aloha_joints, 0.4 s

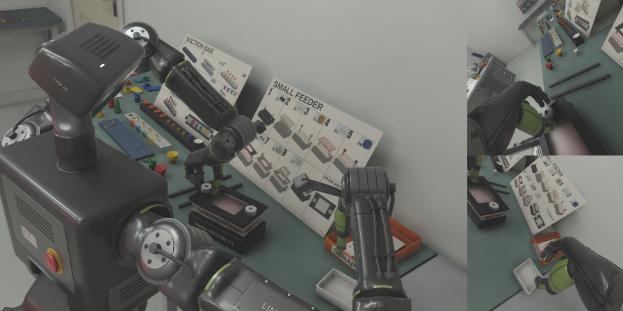R joints 137 91 -118 126 93 -69 12, 382 -327 966, 1 0 -100, 90 43 1, 40, tips 15 19 124, 24 74 125, 6 74 125, -10 40 66, -21 40 59. L joints 123 0 -120 99 117 -97 173, 385 53 909, 1 1 -100, 0 -100 -1, 34, tips 15 -22 125, 24 -70 126, 6 -71 125, -10 -40 66, -21 -39 60. Torso joints 319. Base. Camera -315 -624 1563, 66 56 -50, 67 -74 5
[2.150, -0.002, -2.095, 1.736, 2.046, -1.688, 3.014, 0.35, 0.015, -0.022, 0.125, 0.024, -0.070, 0.126, 0.006, -0.071, 0.125, -0.010, -0.040, 0.066, -0.021, -0.039, 0.060, 2.385, 1.591, -2.054, 2.205, 1.624, -1.205, 0.210, 0.42, 0.015, 0.019, 0.124, 0.024, 0.074, 0.125, 0.006, 0.074, 0.125, -0.010, 0.040, 0.066, -0.021, 0.040, 0.059, 0.319, 0.000, 0.000, 0.000]

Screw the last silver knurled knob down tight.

[2.162, -0.013, -2.117, 1.724, 2.074, -1.673, 3.013, 0.32, 0.015, -0.025, 0.125, 0.024, -0.067, 0.126, 0.006, -0.069, 0.125, -0.010, -0.040, 0.066, -0.021, -0.039, 0.059, 2.383, 1.593, -2.055, 2.206, 1.622, -1.203, 0.210, 0.42, 0.015, 0.019, 0.124, 0.024, 0.074, 0.125, 0.006, 0.073, 0.125, -0.010, 0.040, 0.066, -0.021, 0.040, 0.059, 0.320, 0.000, 0.000, 0.000]
